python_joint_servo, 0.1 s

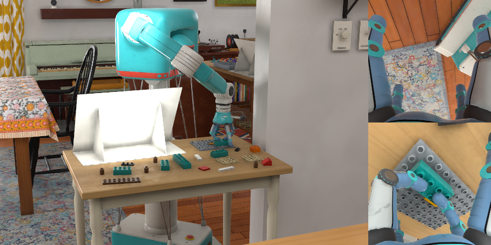R joints 63 36 -96 98 -116 64 40, 366 -148 768, 0 -1 -100, -74 -67 1, 16, tips 0 -13 110, 86 0 116, 0 15 111, -88 0 116. L joints -39 6 3 49 61 -15 98, -132 349 477, 7 -3 -100, 97 -22 8, 126, tips 0 73 123, 73 0 123, 0 -73 123, -73 0 123. Torso joints 511. Base. Camera 1049 -2120 1339, -39 89 -23, 92 40 0
right.servo_j([1.101, 0.627, -1.675, 1.710, -2.020, 1.109, 0.706])
right.gripper.move(0.016)
right.move_thumb(0.000, -0.013, 0.110)
right.move_index(0.086, 0.000, 0.116)
right.move_middle(0.000, 0.015, 0.111)
right.move_ring(-0.088, 0.000, 0.116)
left.servo_j([-0.683, 0.105, 0.052, 0.850, 1.063, -0.254, 1.718])
left.gripper.move(0.126)
left.move_thumb(0.000, 0.073, 0.123)
left.move_index(0.073, 0.000, 0.123)
left.move_middle(0.000, -0.073, 0.123)
left.move_ring(-0.073, 0.000, 0.123)
torso.move(0.511)
base.move(0.000, 0.000, 0.000)

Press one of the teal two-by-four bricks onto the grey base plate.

right.servo_j([1.083, 0.611, -1.683, 1.678, -2.031, 1.092, 0.696])
right.gripper.move(0.001)
right.move_thumb(0.000, -0.011, 0.109)
right.move_index(0.083, 0.000, 0.118)
right.move_middle(0.000, 0.009, 0.109)
right.move_ring(-0.089, 0.000, 0.115)
left.servo_j([-0.685, 0.103, 0.057, 0.856, 1.046, -0.259, 1.730])
